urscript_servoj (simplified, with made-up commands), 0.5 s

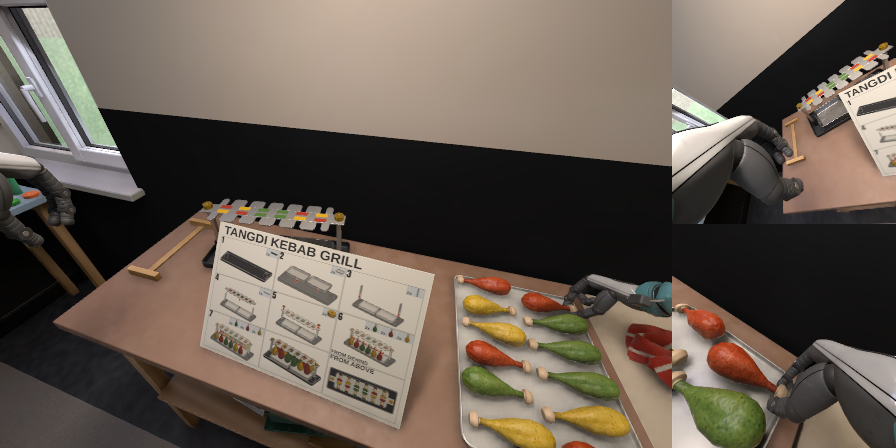R joints 31 49 13 46 69 -63 -26, 492 -613 19, 9 32 -94, 96 -27 0, 7, tips 16 30 124, 15 61 125, 6 43 72. L joints 102 73 -69 109 78 -84 35, 495 367 337, 0 0 -100, -100 1 0, 32, tips 15 -23 124, 24 -70 125, 6 -70 125. Torso joints 314. Base. Head -6 36. Camera 153 -9 565, 80 -8 -59, -10 -99 0
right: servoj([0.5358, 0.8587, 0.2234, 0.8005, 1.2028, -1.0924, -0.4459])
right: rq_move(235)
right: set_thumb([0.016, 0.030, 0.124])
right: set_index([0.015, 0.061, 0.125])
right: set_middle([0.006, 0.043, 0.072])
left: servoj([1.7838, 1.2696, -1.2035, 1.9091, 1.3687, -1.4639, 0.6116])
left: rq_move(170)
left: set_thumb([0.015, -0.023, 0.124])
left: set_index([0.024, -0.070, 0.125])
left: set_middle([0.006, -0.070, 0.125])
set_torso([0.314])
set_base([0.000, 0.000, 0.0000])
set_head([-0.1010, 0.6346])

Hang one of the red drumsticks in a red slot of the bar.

right: servoj([0.3851, 0.9495, 0.1722, 1.2563, 0.9774, -1.1402, -0.0717])
right: rq_move(255)
right: set_thumb([0.016, 0.037, 0.122])
right: set_index([0.016, 0.056, 0.123])
right: set_middle([0.006, 0.044, 0.067])
